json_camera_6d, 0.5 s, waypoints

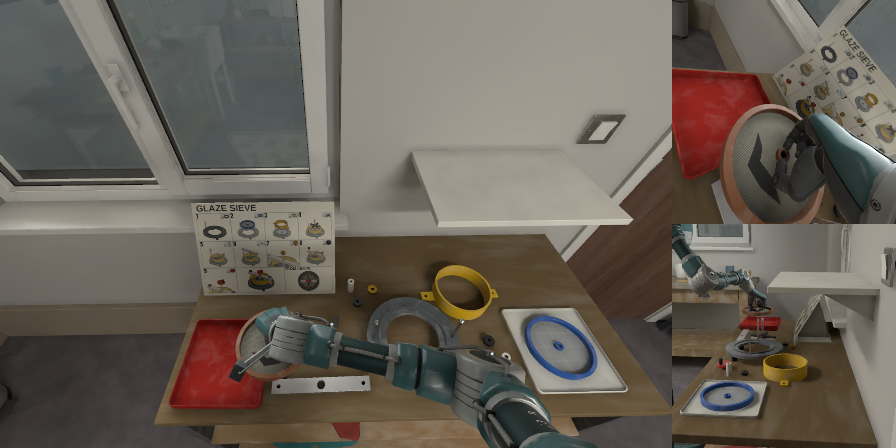R -151 290 705, 1 71 71, -60 -56 57, 8, tips 18 30 107, 18 62 109, 7 46 63, -10 43 56, -22 42 51. Base. Camera 821, 0 -71 -71
{"arm": {"position": [-0.151, 0.290, 0.705], "rotation": [-0.802, 0.426, -0.418, -0.597, -0.565, 0.570], "gripper": 0.008, "thumb": [0.018, 0.030, 0.107], "index": [0.018, 0.062, 0.109], "middle": [0.007, 0.046, 0.063], "ring": [-0.010, 0.043, 0.056], "little": [-0.022, 0.042, 0.051]}, "base": [0.000, 0.000, 0.000]}

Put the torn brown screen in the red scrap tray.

{"arm": {"position": [-0.279, 0.338, 0.730], "rotation": [-0.691, 0.518, -0.504, -0.723, -0.487, 0.491], "gripper": 0.000, "thumb": [0.017, 0.037, 0.103], "index": [0.020, 0.050, 0.102], "middle": [0.007, 0.045, 0.064], "ring": [-0.011, 0.044, 0.056], "little": [-0.022, 0.042, 0.051]}, "base": [0.000, 0.000, 0.000]}
